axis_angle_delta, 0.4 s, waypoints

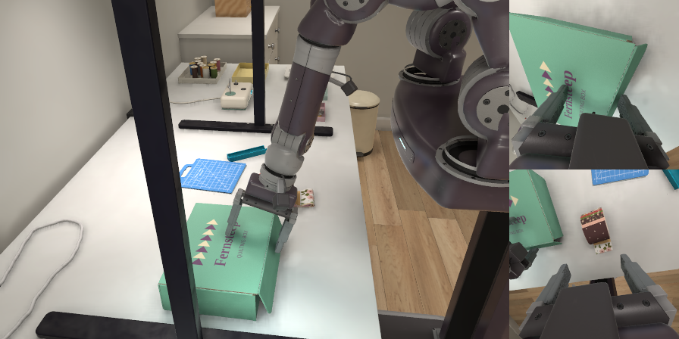R 340 -83 926, 9 8 -99, -4 -100 -8, 94. L 419 137 810, 30 19 -93, -95 4 -30, 94. Camera 318 764 1362, 13 -84 -53, -99 -14 -2

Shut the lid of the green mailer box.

right position: 0.0 0.0 0.0
left position: 1.3 -0.1 0.0; rotation: 0.24 -0.91 -0.33 0.2
